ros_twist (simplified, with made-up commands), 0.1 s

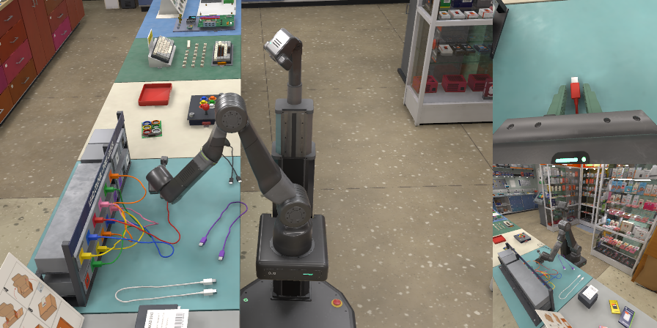R -58 -479 19, -67 -10 -73, -14 99 0, 28. Base. Camera 1596 -13 1228, -83 -8 -54, -8 100 -3

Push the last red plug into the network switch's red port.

twist: {linear: {x: 0.001, y: 0.004, z: -0.006}, angular: {x: 0.00, y: 0.00, z: 0.00}}
gripper: {position: 0.000}
cmd_vel: {linear: {x: 0.000, y: 0.000}, angular: {z: 0.00}}
